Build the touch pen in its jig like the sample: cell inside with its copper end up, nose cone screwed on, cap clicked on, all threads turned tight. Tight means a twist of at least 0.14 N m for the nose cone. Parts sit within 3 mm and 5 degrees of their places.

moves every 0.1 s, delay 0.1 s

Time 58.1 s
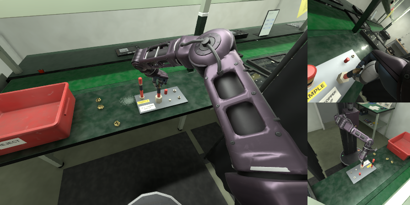C547 R502600373500600501579499561006t512526604i513552605m506538553r492535548l482535543e527533315

R499502501499460500500t500497500i500503500r500499501l500499501
R499502501499445500500e562496496
R498501500499439500500e572510495
R499500501500438500500t500499500i500501500m500499503r500500501l500500501
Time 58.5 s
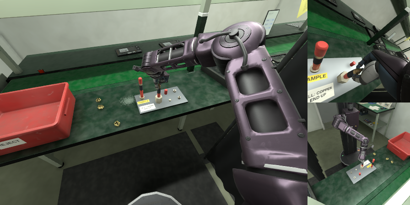C547 R502600373500600499526500596010t512523604i513555605m506538553r492534549l482534544e546533315

R499501502500443500500t501499500i500501500m500500505r500500503l501499503
R499501501500449500500i500502500r500499503
R499501501500453500500m500500502r500499503l500500502
R500501502500455501500t501499500m499500502l500500501
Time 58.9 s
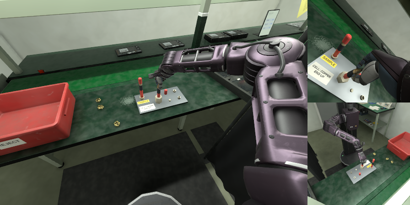C547 R502600373501600500453501588012t512523604i513557605m506537558r492533552l482533547e561538312

R499502503500457501500r500500502l500500501e515520498
R499502503500457500500m500500502l501499502
R499502502500454499500m500500502r500500502l500500501
R499502501500451500500l500500502
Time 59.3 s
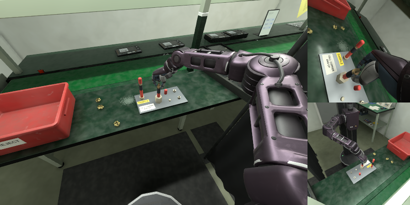C547 R502600373501600500411501546012t513522604i513557605m505537560r492533554l482532549e561548314

R499502500500456501500m500500502
R498502500500464500500r500501501
R499502501500478500500
Rm500500501
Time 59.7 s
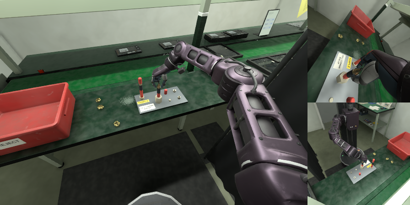C547 R502600373500600500400500497012t513522604i513557605m505537561r492534555l482533550e550555317

hold
R500501502500500499500
R499501502
hold
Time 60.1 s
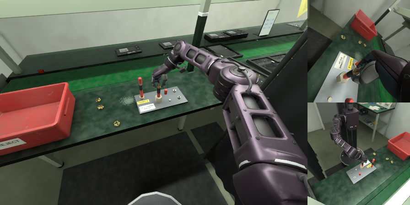C547 R502600373500600500400500495012t513522604i513557605m505537562r492534555l482533550e549555317

Rt500503500i500496500
hold
R499502502500506500500i500496500
R499502502500517499500t499503500i500497500e527491492
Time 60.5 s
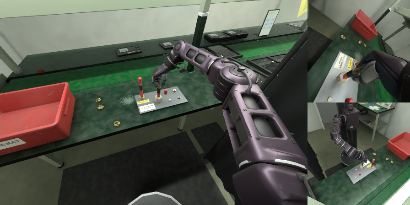C547 R502600373500600500400500501008t513524604i513554605m505537562r492534555l482533550e550555317

R499502502500530499500t500499500i499500500
R499501501501541500500t500503500i500496499
R499502501501547501500t501508498i501491497m500500497r499500498l500500498e532471486
R498501500500547501500t501510497i502489496l501500498
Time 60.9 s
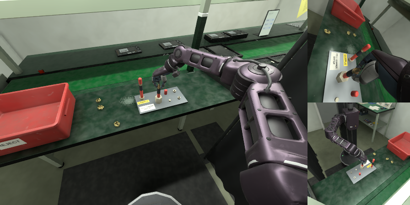C547 R502600373501600501413501549006t512525604i513552605m505537562r492534555l482533550e562548313

R498501500500543501500i502491497r500500497
R498501500500542501500t502510497i501490497m500500497l501501498e499473495
R498501501500545501500t503511497r500500498l501500498e499491498
R498501502500549500500i501490497m500500497r500500498l500500498e494503503
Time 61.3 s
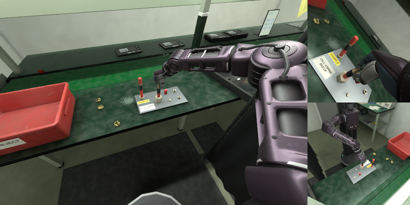C547 R502600373501600500456500590006t511526604i513551605m506537558r492534552l483533547e561538312

R498501502500553500500m500500497r500500498l500500498
R498501502500558500500e469493508
R497501502500561500500m500500498r500500498l500500498e456488508
R498502501500563499500e442482505
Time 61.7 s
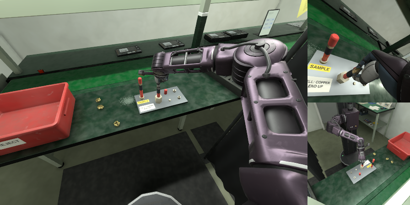C547 R502600373500600500532500595006t511526604i513551605m506537555r492534550l482533545e547537316

R498501501500558499500t504510497m500501498r500501498l500501498e444486501
R498501501500547499500e453492498
R498501501500526500500t502506499i501495499l500501500e472491497
R497501501500499500500t500501500i500499500m500499501r500499501l500499501
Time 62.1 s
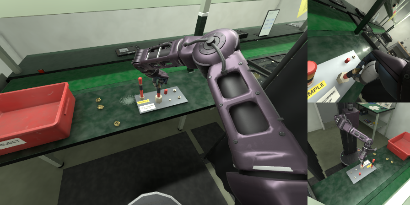C547 R503600373500600501582499557006t512526604i513552605m506538553r492535548l482534543e527533316

R497501501499473500500t500498500i500502500m500499501r500499501l500499501
R498502501498453500500t500498500i500502500e549487496
R498502501499442500500t500498500e568504497
R499501501500438500500
